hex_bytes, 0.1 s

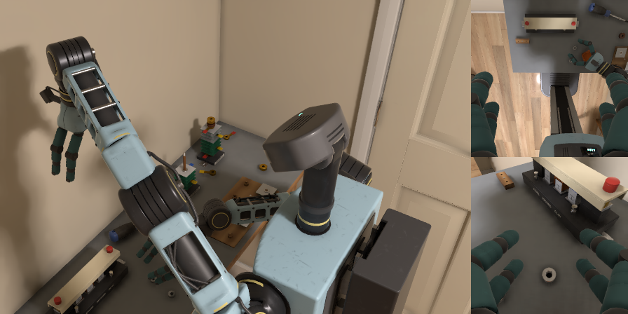R -181 1244 1034, -77 50 -39, -46 0 89, 61, tips 19 -39 131, 19 39 131, -19 38 131, -19 -38 131. L -275 788 941, 0 100 0, 51 0 86, 112, tips 19 66 131, 19 -66 131, -19 -66 131, -19 66 131. Base. Camera 1302, 2 64 77, 100 -3 0

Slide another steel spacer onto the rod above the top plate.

7CE7FC81780080080080E8008538008007AB8008007B7800800845800800800800800800800000800800800800800800800800800800800800800800800
